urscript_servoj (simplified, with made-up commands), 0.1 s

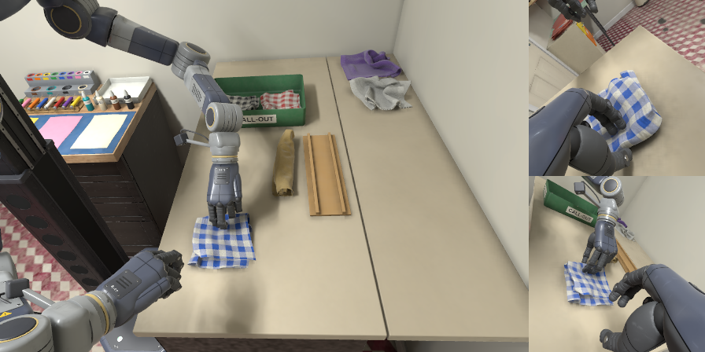R joints 87 36 -48 87 -91 106 111, 377 -360 122, 11 34 -93, 52 78 35, 38, tips 15 20 124, 24 73 126, 7 73 125, -10 40 66, -21 39 60. L joints 7 57 -81 69 80 -53 -37, 439 -137 26, -2 -5 -100, 0 100 -5, 25, tips 15 -27 124, 23 -67 126, 6 -67 126, -10 -40 66, -21 -39 60. Torso joints 707. Base. Camera 602 -631 641, -8 71 -70, 100 4 -7
right: servoj([1.5240, 0.6338, -0.8413, 1.5225, -1.5894, 1.8416, 1.9373])
right: rq_move(154)
right: set_thumb([0.015, 0.020, 0.124])
right: set_index([0.024, 0.073, 0.126])
right: set_middle([0.007, 0.073, 0.125])
right: set_ring([-0.010, 0.040, 0.066])
right: set_little([-0.021, 0.039, 0.060])
left: servoj([0.1166, 0.9979, -1.4124, 1.2112, 1.3997, -0.9239, -0.6534])
left: rq_move(188)
left: set_thumb([0.015, -0.027, 0.124])
left: set_index([0.023, -0.067, 0.126])
left: set_middle([0.006, -0.067, 0.126])
left: set_ring([-0.010, -0.040, 0.066])
left: set_little([-0.021, -0.039, 0.060])
set_torso([0.707])
set_base([0.000, 0.000, 0.0000])

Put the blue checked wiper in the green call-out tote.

right: set_middle([0.006, 0.074, 0.125])
left: servoj([0.1135, 0.9895, -1.4127, 1.2013, 1.3975, -0.9180, -0.6637])
left: set_thumb([0.015, -0.026, 0.124])
left: set_ring([-0.010, -0.040, 0.067])
